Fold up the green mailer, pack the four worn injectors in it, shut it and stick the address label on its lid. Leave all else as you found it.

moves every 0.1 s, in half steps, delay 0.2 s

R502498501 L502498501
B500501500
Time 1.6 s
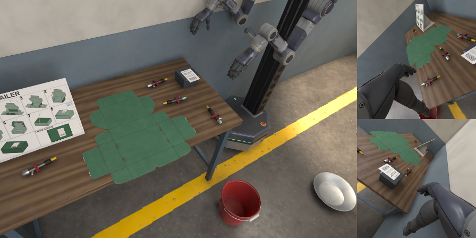C549 R558707621500600500418500443096t515488623i521606624m504606625r487607622l472604602e630703671 L599700513500600500582500557096t515512623i521394624m504394625r487393622l472396602e675697555

B500504499
B500508497
B501512496
B501516495
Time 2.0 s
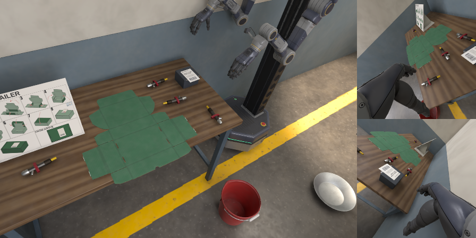C549 R559707621500600500418500443096t515488623i521606624m504606625r487607622l472604602e631703670 L600700512500600500582500557096t515512623i521394624m504394625r487393622l472396602e675697554

B501520494
L503500497 B501523493
B502526492
B502530491
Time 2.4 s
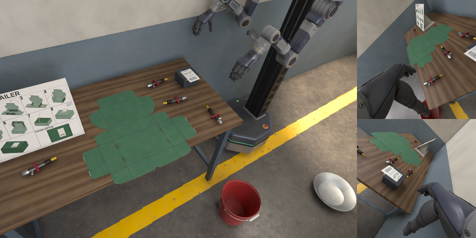C549 R563707616500600500417500444096t515488623i521606624m504606625r487607622l472604602e636703663 L602700506500600500583500555096t515512623i521394624m504394625r487393622l472396602e678697547

B502534489
B502538488
B503541488
B503544487
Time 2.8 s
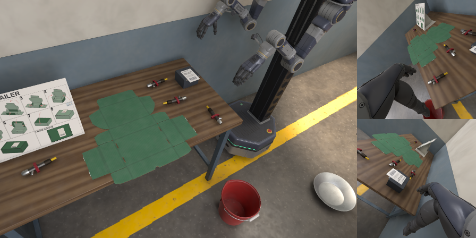C549 R571707607500600500415500447096t515488623i521606624m504606625r487607622l472604602e645703652 L606700496500600500585500553096t515512623i521394624m504394625r487393622l472396602e683697534

B503546485
B503549484
B504552484
B504555483
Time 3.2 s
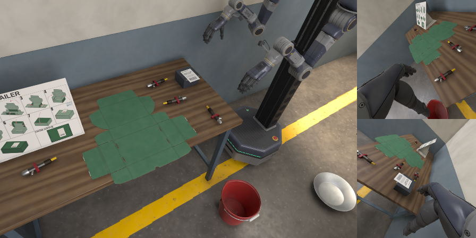C549 R580707594500600500413500451096t515488623i521606624m504606625r487607622l472604602e657703636 L611700482500600500587500549096t515512623i521394624m504394625r487393622l472396602e690697517

B504558482
B504560482
B504562481
B504564480
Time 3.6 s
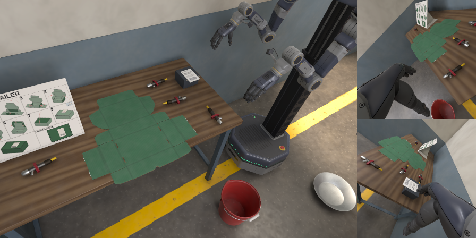C549 R592707578500600500410500456096t515488623i521606624m504606625r487607622l472604602e670703616 L616700464500600500590500544096t515512623i521394624m504394625r487393622l472396602e696697494

R502500500 B504565480
B505566480
B505568479
B505570478
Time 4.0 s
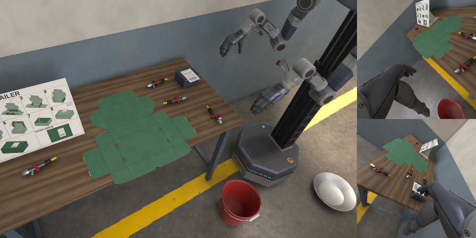C549 R604707559500600500408500462096t515488623i521606624m504606625r487607622l472604602e684703592 L620700444500600500592500538096t515512623i521394624m504394625r487393622l472396602e703697469

B505571478
B505571478
B505572478
B506572477
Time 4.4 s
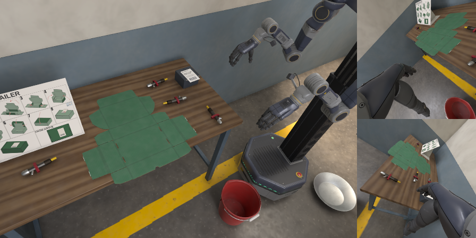C549 R615707537500600500405500468096t515488623i521606624m504606625r487607622l472604602e698703564 L624700421500600500595500532096t515512623i521394624m504394625r487393622l472396602e708697441

B506572477
B505572478
B505572478
B505571478
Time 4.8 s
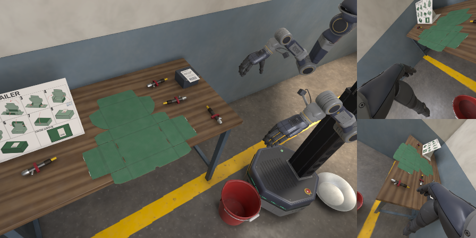C549 R625707514500600500403500475096t515488623i521606624m504606625r487607622l472604602e709703536 L625700398500600500597500525096t515512623i521394624m504394625r487393622l472396602e711697412

B505570478
B505569478
B505569479
B505568479
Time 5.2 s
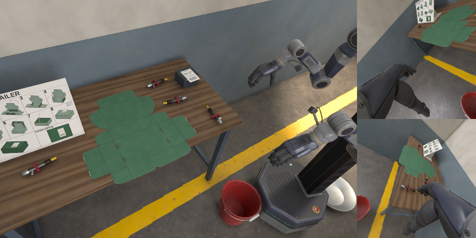C549 R633707492500600500402500482096t515488623i521606624m504606625r487607622l472604602e719703507 L626700376500600500598500518096t515512623i521394624m504394625r487393622l472396602e712697383

B505566480
B504563480
B504562481
B504560481
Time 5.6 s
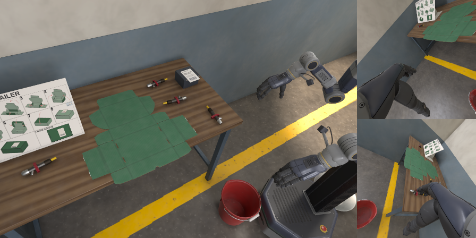C549 R639707469500600500401500488096t515488623i521606624m504606625r487607622l472604602e726703480 L625700354500600500599500512096t515512623i521394624m504394625r487393622l472396602e711697357

B504558482
B504555483
B504552484
B503550485
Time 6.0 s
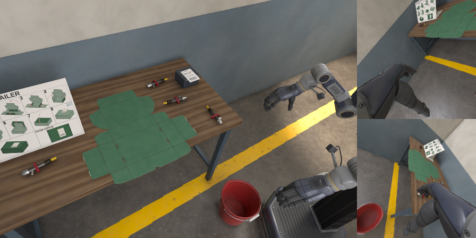C549 R644707450500600500400500493096t515488623i521606624m504606625r487607622l472604602e731703455 L622700336500600500600500506096t515512623i521394624m504394625r487393622l472396602e709697333

B503547485
B503544486
B502541487
B502538489
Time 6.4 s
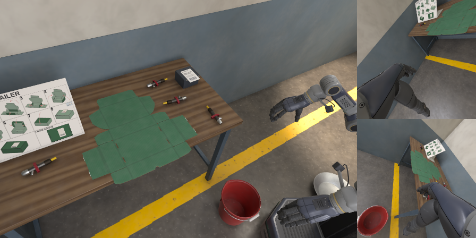C549 R646707434500600500400500498096t515488623i521606624m504606625r487607622l472604602e733703435 L620700321500600500600500502096t515512623i521394624m504394625r487393622l472396602e706697314

B502534490
B502531490
B502527491
B502523493
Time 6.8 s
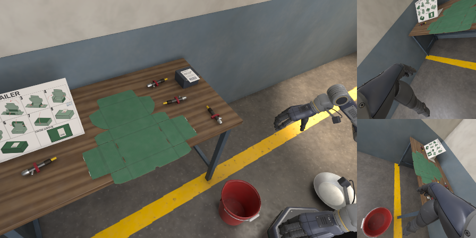C549 R648707422500600500400500501096t515488623i521606624m504606625r487607622l472604602e735703420 L618700309500600500600500498096t515512623i521394624m504394625r487393622l472396602e703697300

B501520494
B501516495
B500512496
B500509497
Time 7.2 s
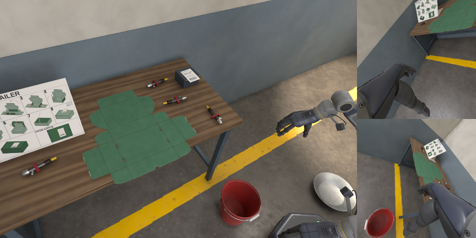C549 R648707415500600500400500503096t515488623i521606624m504606625r487607622l472604602e735703411 L616700303500600500600500496096t515512623i521394624m504394625r487393622l472396602e701697292

hold
hold
hold
hold
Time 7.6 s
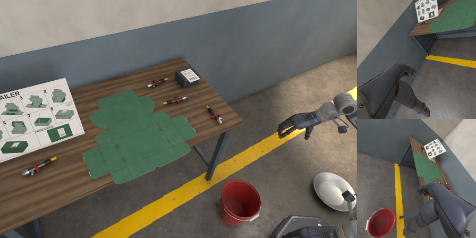C549 R649707413500600500400500504096t515488623i521606624m504606625r487607622l472604602e736703409 L616700302500600500600500496096t515512623i521394624m504394625r487393622l472396602e701697290

hold
hold
hold
B502502498
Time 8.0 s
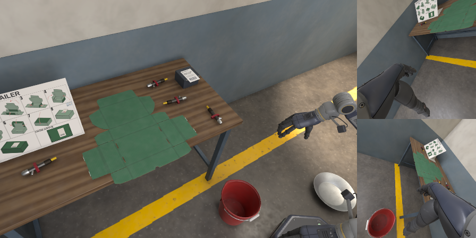C549 R649707414500600500400500504096t515488623i521606624m504606625r487607622l472604602e736703409 L616700302500600500600500496096t515512623i521394624m504394625r487393622l472396602e701697290

B506504495
B511508492
B515511489
B519515485
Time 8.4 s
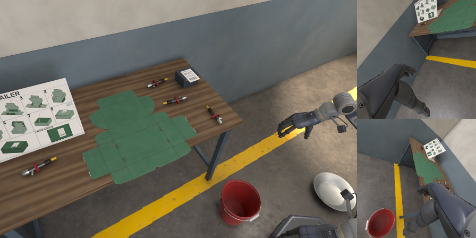C549 R648707414500600500400500505096t515488623i521606624m504606625r487607622l472604602e734703408 L613699303500600500600500495096t515512623i521394624m504394625r487393622l472396602e698697289

B524518482
B528521479
B532523476
B536525473
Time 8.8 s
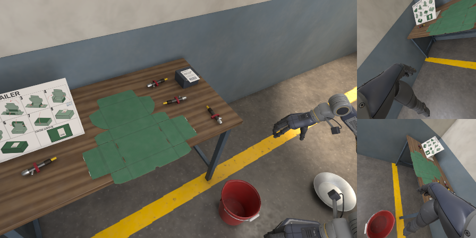C549 R641707412500600500401500511096t515488623i521606624m504606625r487607622l472604602e727703402 L600700303500600500599500489096t515512623i521394624m504394625r487393622l472396602e684697285

B539528470
B542531468
B546533465
B549534463
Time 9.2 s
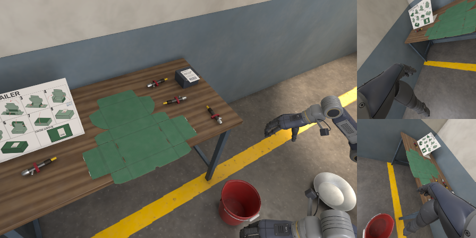C549 R630707411500600500402500520096t515488623i521606624m504606625r487607622l472604602e715703393 L579700306500600500598500480096t515512623i521394624m504394625r487393622l472396602e662697281

B551536462
B553538460
B555539458
B556539457
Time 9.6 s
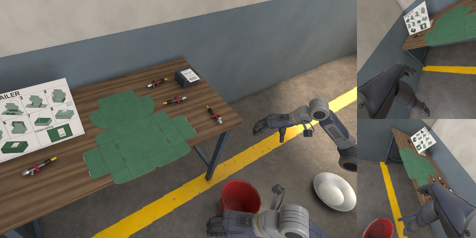C549 R615707411500600500405500531096t515488623i521606624m504606625r487607622l472604602e698703383 L553700313500600500595500468096t515512623i521394624m504394625r487393622l472396602e631697278

B558540457
B559541456
B559542456
B559541456
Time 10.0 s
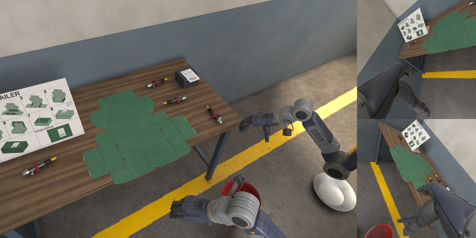C549 R599707413500600500410500544096t515488623i521606624m504606625r487607622l472604602e677703374 L524700324500600500590500456096t515512623i521394624m504394625r487393622l472396602e597697279

B558541456
B558540456
B557540457
B555539458
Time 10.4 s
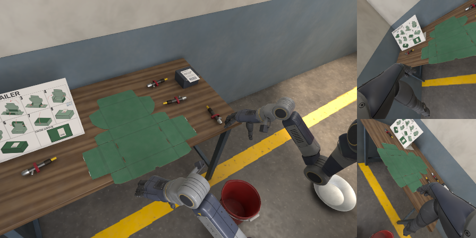C549 R583707417500600500417500556096t515488623i521606624m504606625r487607622l472604602e655703368 L496700340500600500583500444096t515512623i521394624m504394625r487393622l472396602e563697285

B553538460
B552536461
B549535463
B546533465
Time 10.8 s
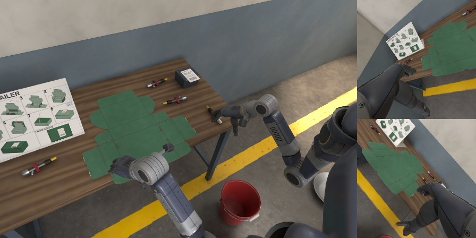C549 R569707423500600500425500566096t515488623i521606624m504606625r487607622l472604602e634703365 L473700357500600500575500434096t515512623i521394624m504394625r487393622l472396602e532697295

B543531467
B540529469
B537527472
B533524475
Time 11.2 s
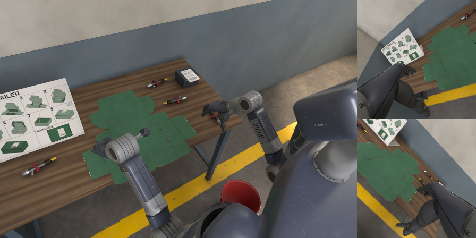C549 R558707429500600500432500573096t515488623i521606624m504606625r487607622l472604602e617703365 L456700374500600500568500426096t515512623i521394624m504394625r487393622l472396602e508697305

B529521478
B524518482
B520515485
B516512488
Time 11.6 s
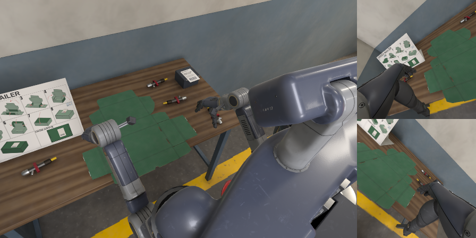C549 R551707434500600500437500578096t515488623i521606624m504606625r487607622l472604602e605703366 L445700386500600500562500422096t515512623i521394624m504394625r487393622l472396602e492697314

B512508491
B507505494
hold
hold
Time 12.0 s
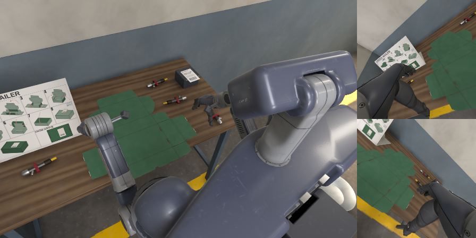C549 R548707436500600500440500580096t515488623i521606624m504606625r487607622l472604602e600703366 L441700391500600500560500420096t515512623i521394624m504394625r487393622l472396602e486697318

hold
Lm500501500
Li498500500m500515500r500508501l500501501
Li496500500m500547485r500538496l502520507
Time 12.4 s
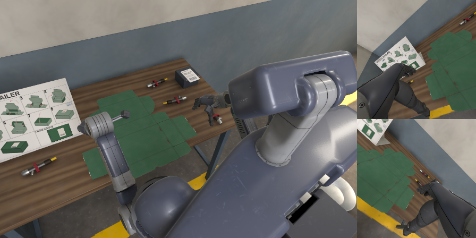C549 R549707436500600500440500580096t515488623i521606624m504606625r487607622l472604602e600703366 L442700391500600500560500420096t515512623i521394624m504394625r487393622l472396602e486697318

Li495500500m501555465r502563471l505552498
Lm502543453r502555450l507563471
Li498500500m502519463r502528451l505543452
Lr501505472l502514460
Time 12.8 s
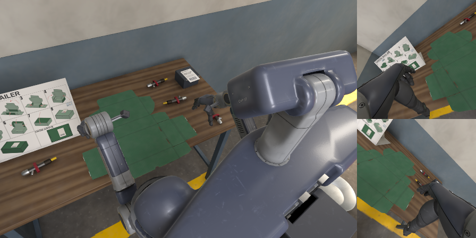C549 R548707436500600500440500580096t515488623i521606624m504606625r487607622l472604602e600703366 L441700391500600500560500420074t515512623i516395624m505451593r489455596l477447601e486697318

Ll500500482
Lr500499497
Rm500499500 Lr500500498l501500498
Ri498500500m500485500r500492501l500499501
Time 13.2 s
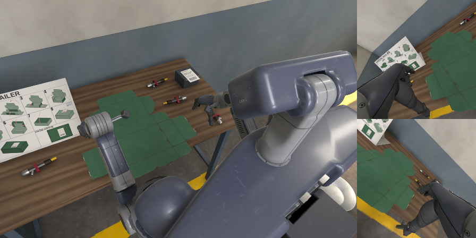C549 R548707436500600500440500580096t515488623i521606624m504606625r487607622l472604602e600703366 L441700391500600500560500420072t515512623i516395624m506457574r490459567l478461561e486697318

Ri496500500m500453485r500462496l502480507
Ri495500500m501444465r502437471l505448498
Rm502457453r502446450l507437471
Ri498500500m502481463r502472451l505457452
Rr501495472l502486460
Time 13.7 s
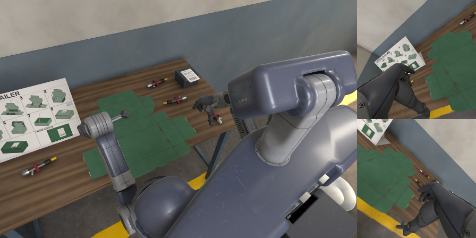C549 R548707436500600500440500580077t515488623i517605624m505554602r488554607l475567607e600703366 L441700391500600500560500420072t515512623i516395624m506457574r490460566l479461560e486697318

Rl500500482
Rr500501497
R494492510t500508501i499492501r500500498l501500498 Lt500492501i499508501
R483480531t500512501i499489501 Lt500488501i499511501
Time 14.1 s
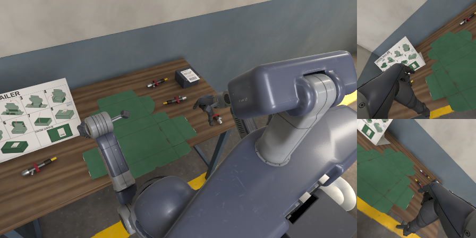C549 R548707436500600500440500580072t515488623i516605624m506543575r490540568l478539561e600703366 L441700391500600500560500420072t515512623i516395624m506457574r490460566l479461560e486697318

R472470553t500513501i500488501 Lt500487501i500512501
R462462568500502500500t500511498i500487492 Lt500489498i500513492
R457456575t500511492i500487487 Lt500489492i500513487
R455452576t501514483i501488483 Lt501486483i501512483
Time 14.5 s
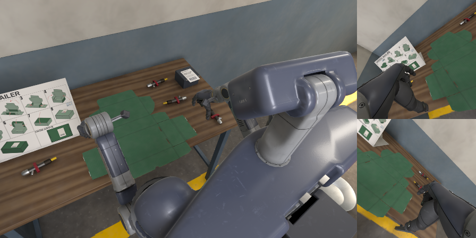C549 R544702445500600500440501580053t515500624i515593625m506543575r490540566l479539560e603696385 L441700391500600500560500420053t515500624i515407625m506457574r490460566l479461560e486697318

R455452574502502501500i500497493 Li500503493
R457452573t500503492i501497495e475440579 Lt500497492i501503495
R457452575t499500500i500499500e471436573 Lt499500500i500501500
R457454575500502502500t499503501i501494498m500500498r500500498l500500498e465436565 Lt499497501i501506498m500500498r500500498l500500498
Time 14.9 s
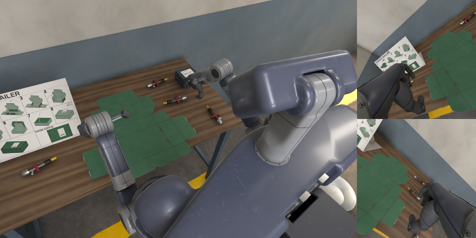C549 R533692463500600500441501581031t517515609i515580610m506543575r490540566l479539560e599684406 L441700392500600500560500420031t517485609i515420610m506457574r490460566l479461560e486697318

R460458568t500502499i500499500m500501500r501500500l500500499 Lt500498499i500501500m500499500r501500500l500500499
R467464558502502500500t500505498i500496499m500500498r500500498l500501499 Lt500495498i500504499m500500498r500500498l500499499
R479476538t500499498i500502499m500500501r500500501l500500501 Lt500501498i500498499m500500501r500500501l500500501
R493490514i500502499 Li500498499
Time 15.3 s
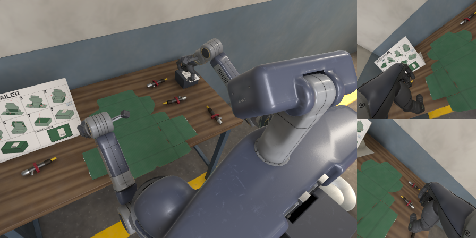C549 R524683479500600499442501581028t516517609i516576609m506544574r490540565l479539559e591670418 L441700392500600500560500420028t516483609i516424609m506456574r490460565l479461559e486697318

hold
hold
hold
hold
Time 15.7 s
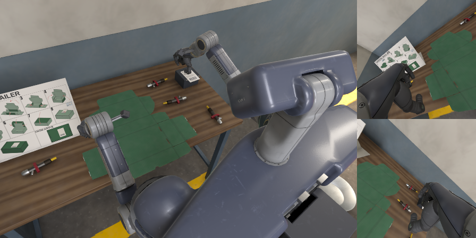C549 R522681483500600500442500582029t516516607i516577608m506543574r490540566l478539559e590668419 L441700391500600500560500420029t516484607i516422608m506457574r490460566l478461559e486697318

R499498496
hold
hold
hold
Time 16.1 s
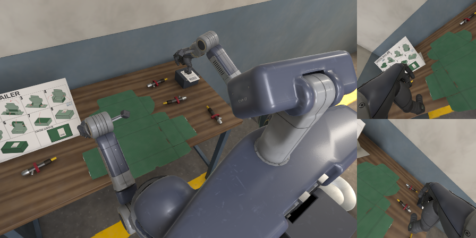C549 R522681483500600500442500582030t516516607i516578608m506543574r490540566l478539560e590668419 L441700391500600500560500420030t516484607i516422608m506457574r490460566l478461560e486697318

L502498500
L504494509502504500500
L507486527504508501500e484490510
L512476548508512500500e471482516
L518468563510518499500e462476522
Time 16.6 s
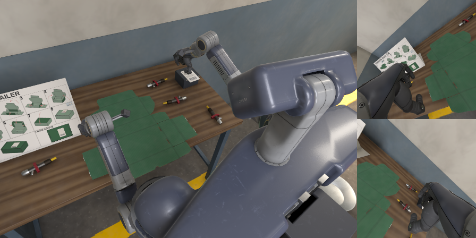C549 R522681483500600500442500582030t516516607i516578608m506543574r490540566l478539560e590668419 L442698395500600501558501418030t516484607i516422608m506457574r490460566l478461560e485696319

L523462573510522499500e453470527
L526460576510524499500e445462527
L523458575510524499500e438452524
R501498496 L517462568506522500500e433444521
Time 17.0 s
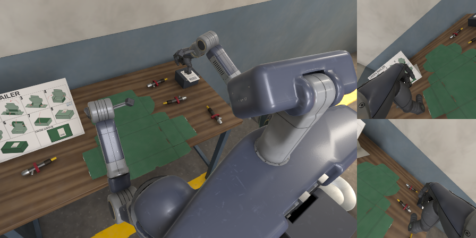C549 R522681483500600500442500582030t516516607i516578608m506543574r490540566l478539560e590669419 L447691411501600508544507410030t516484607i516422608m506457574r490460566l478461560e475689324

L509470558502518501500e430436516
L495478545500514500500e428430510
L477486531496508499500e429424504
L459492519494500500500e434422499
